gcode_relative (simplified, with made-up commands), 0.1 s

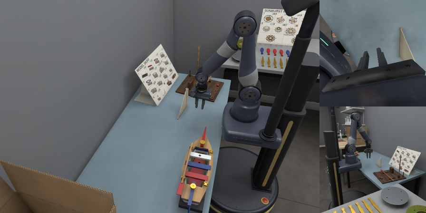R 319 1 873, 0 1 -100, 99 -13 0, 26. Base. Camera 234 1110 1788, 23 -74 -64, -97 -26 -4

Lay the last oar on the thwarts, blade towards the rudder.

G91 G1 X-0.3 Y-26.8 Z-3.9 A-0.1 B0.0 C-0.5 S26.0
